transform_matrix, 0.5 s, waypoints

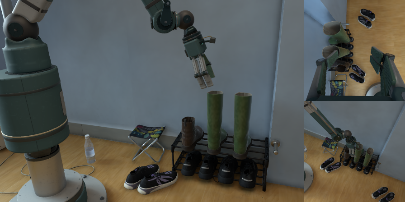R 815 -243 675, 31 -19 -93, -71 -70 -10, 120. Camera 133 -1258 1002, 33 88 -33, 93 -37 -6
matrix: 0.637 -0.705 0.312 0.815 -0.687 -0.703 -0.185 -0.243 0.350 -0.096 -0.932 0.675; gripper: 0.120

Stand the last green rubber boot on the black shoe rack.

done
